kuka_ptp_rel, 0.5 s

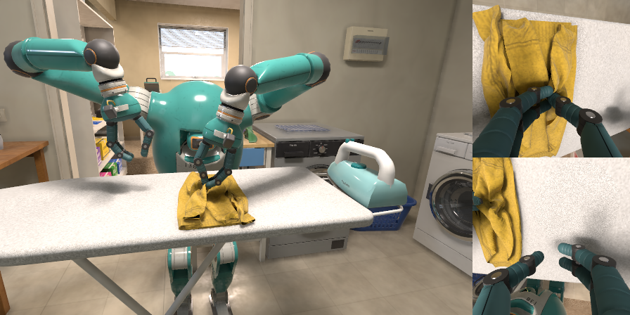R joints 148 89 -102 119 -57 77 -31, 428 -196 986, 1 23 -97, -6 -97 -23, 20, tips 0 -19 145, 12 18 146, -12 18 146. L joints 139 47 -99 87 -54 64 -34, 530 -26 941, -2 -31 -95, -7 -95 31, 0, tips 0 4 146, 12 -6 147, -12 -6 148. Torso joints 368. Camera 1115 -94 1165, -94 22 -28, 22 98 2

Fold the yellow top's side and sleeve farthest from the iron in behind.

R: GRIP(20.3)
L: PTP_REL {A1 0.76, A2 0.22, A3 0.67, A4 -0.57, A5 0.59, A6 1.40, A7 -0.08}
L: GRIP(0.5)
